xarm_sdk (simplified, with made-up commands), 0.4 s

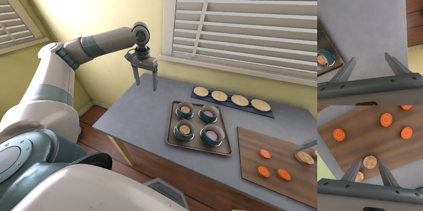R 533 -456 44, 0 0 -100, 47 88 0, 63. L 544 328 127, 0 0 -100, 0 100 0, 103. Base. Camera 126 36 502, 61 31 -73, 45 -89 0
right.set_servo_cartesian([533.1, -455.6, 43.9, -179.8, 0.0, 152.1])
right.set_gripper_position(415)
left.set_servo_cartesian([544.0, 327.7, 127.3, -179.8, 0.2, -180.0])
left.set_gripper_position(681)
base.move(0.0, 0.0, 0.0)

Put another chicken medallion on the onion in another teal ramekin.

right.set_servo_cartesian([533.2, -455.9, 29.7, -179.9, 0.0, 152.1])
left.set_servo_cartesian([544.1, 327.6, 127.3, -179.7, 0.2, -180.0])
